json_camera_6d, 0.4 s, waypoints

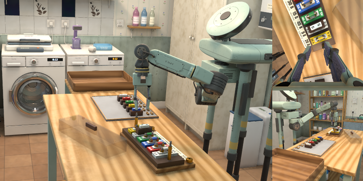R 27 68 1705, 0 99 14, -100 0 -3, 38. Base. Camera 708, 6 -96 -28
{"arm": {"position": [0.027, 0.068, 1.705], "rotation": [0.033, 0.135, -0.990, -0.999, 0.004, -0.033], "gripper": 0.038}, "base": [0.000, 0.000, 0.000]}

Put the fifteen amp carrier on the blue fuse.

{"arm": {"position": [0.019, 0.048, 1.812], "rotation": [-0.425, 0.229, -0.876, -0.903, -0.174, 0.393], "gripper": 0.027}, "base": [0.000, 0.000, 0.000]}
